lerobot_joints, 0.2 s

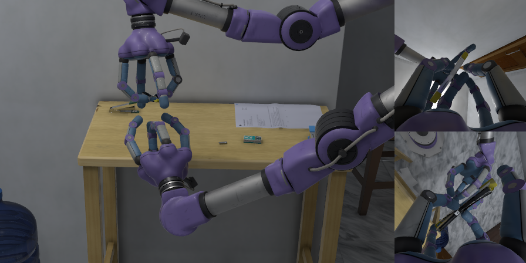R joints 61 -10 45 76 -146 51, 724 -50 256, -15 33 -93, 92 39 -1, 13, tips 0 -16 161, 116 0 177, 0 16 161, -115 0 177. L joints 40 -6 20 156 -100 -100, 720 -35 213, 33 -80 50, 20 -46 -86, 0, tips 0 25 179, 32 0 179, 0 13 156, -32 0 179. Camera 515 1433 853, 6 -91 -41, -100 -8 2
{"right_j1.pos": 61.3, "right_j2.pos": -10.2, "right_j3.pos": 45.4, "right_j4.pos": 75.6, "right_j5.pos": -146.4, "right_j6.pos": 50.7, "right_grip.pos": 7, "right_thumb_x.pos": 0.0, "right_thumb_y.pos": -16.4, "right_thumb_z.pos": 160.9, "right_index_x.pos": 115.6, "right_index_y.pos": 0.0, "right_index_z.pos": 176.9, "right_middle_x.pos": -0.4, "right_middle_y.pos": 15.9, "right_middle_z.pos": 161.0, "right_ring_x.pos": -115.2, "right_ring_y.pos": 0.0, "right_ring_z.pos": 177.4, "left_j1.pos": 40.2, "left_j2.pos": -6.1, "left_j3.pos": 19.8, "left_j4.pos": 156.1, "left_j5.pos": -100.1, "left_j6.pos": -99.8, "left_grip.pos": 0, "left_thumb_x.pos": 0.0, "left_thumb_y.pos": 24.5, "left_thumb_z.pos": 178.5, "left_index_x.pos": 32.4, "left_index_y.pos": 0.0, "left_index_z.pos": 178.9, "left_middle_x.pos": 0.0, "left_middle_y.pos": 13.1, "left_middle_z.pos": 156.1, "left_ring_x.pos": -32.5, "left_ring_y.pos": 0.0, "left_ring_z.pos": 178.9}

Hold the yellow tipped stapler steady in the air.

{"right_j1.pos": 61.7, "right_j2.pos": -10.6, "right_j3.pos": 44.9, "right_j4.pos": 75.1, "right_j5.pos": -145.4, "right_j6.pos": 50.2, "right_grip.pos": 0, "right_thumb_x.pos": 0.0, "right_thumb_y.pos": -5.6, "right_thumb_z.pos": 152.9, "right_index_x.pos": 115.7, "right_index_y.pos": 0.0, "right_index_z.pos": 176.8, "right_middle_x.pos": -0.2, "right_middle_y.pos": -0.5, "right_middle_z.pos": 148.1, "right_ring_x.pos": -115.1, "right_ring_y.pos": 0.0, "right_ring_z.pos": 177.5, "left_j1.pos": 40.0, "left_j2.pos": -6.1, "left_j3.pos": 20.3, "left_j4.pos": 155.7, "left_j5.pos": -99.7, "left_j6.pos": -99.7, "left_grip.pos": 0, "left_thumb_x.pos": 0.0, "left_thumb_y.pos": 24.6, "left_thumb_z.pos": 178.5, "left_index_x.pos": 32.8, "left_index_y.pos": 0.0, "left_index_z.pos": 178.9, "left_middle_x.pos": 0.0, "left_middle_y.pos": 13.3, "left_middle_z.pos": 156.0, "left_ring_x.pos": -32.8, "left_ring_y.pos": 0.0, "left_ring_z.pos": 178.9}
